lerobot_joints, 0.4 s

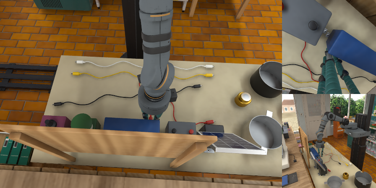R joints -9 -10 60 92 -8 29 -69, 612 161 53, 4 1 -100, 99 -16 4, 27. Torso joints 869. Base. Camera 866 170 776, -43 -9 -90, -20 98 0
{"j1.pos": -8.9, "j2.pos": -10.2, "j3.pos": 60.4, "j4.pos": 91.8, "j5.pos": -8.0, "j6.pos": 29.5, "j7.pos": -69.0, "grip.pos": 21, "t1.pos": 869.3, "forward.pos": 0.0, "left.pos": 0.0, "turn_left.pos": 0.0}

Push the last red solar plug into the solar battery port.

{"j1.pos": -9.7, "j2.pos": -9.6, "j3.pos": 59.2, "j4.pos": 93.4, "j5.pos": -8.3, "j6.pos": 28.8, "j7.pos": -63.7, "grip.pos": 21, "t1.pos": 869.3, "forward.pos": 0.0, "left.pos": -0.1, "turn_left.pos": 0.0}
